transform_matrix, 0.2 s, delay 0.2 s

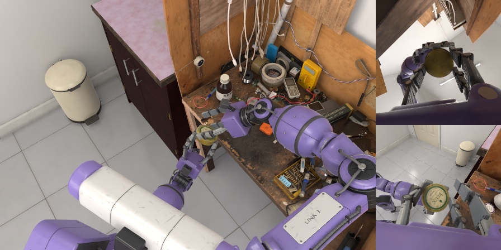R 644 -59 117, 8 76 -64, 94 -27 -20, 71. L 626 -54 65, 31 -34 89, 40 89 21, 66. Camera 14 -158 1107, 53 14 -83, 16 -98 -6
right matrix: 0.332 0.940 0.083 0.644 0.587 -0.275 0.762 -0.059 0.739 -0.204 -0.642 0.117; gripper: 0.071
left matrix: 0.864 0.398 0.307 0.626 -0.290 0.894 -0.343 -0.054 -0.411 0.207 0.888 0.065; gripper: 0.066

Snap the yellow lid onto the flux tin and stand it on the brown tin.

right matrix: 0.340 0.938 0.067 0.639 0.592 -0.269 0.760 -0.056 0.731 -0.219 -0.647 0.105; gripper: 0.045
left matrix: 0.867 0.395 0.305 0.629 -0.290 0.896 -0.335 -0.056 -0.406 0.202 0.891 0.074; gripper: 0.045
